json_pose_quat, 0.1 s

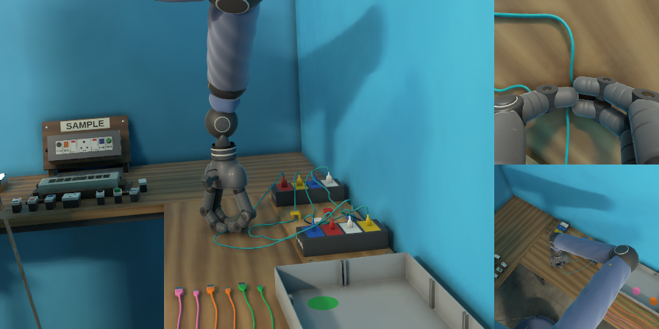R 652 -9 2, 0 -1 -100, -62 79 -1, 0, tips 0 -9 159, 15 6 160, -15 5 160. Base. Camera 338 -1481 537, 23 94 -24, 96 -26 -6
{"arm": {"position": [0.652, -0.009, 0.002], "rotation": [0.001, -0.326, 0.945, -0.004], "gripper": 0.000, "thumb": [0.000, -0.009, 0.159], "index": [0.015, 0.006, 0.160], "middle": [-0.015, 0.005, 0.160]}, "base": [0.000, 0.000, 0.000]}

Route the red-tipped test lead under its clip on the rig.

{"arm": {"position": [0.652, -0.009, 0.007], "thumb": [0.000, -0.006, 0.157], "index": [0.015, 0.003, 0.159], "middle": [-0.015, 0.003, 0.159]}}
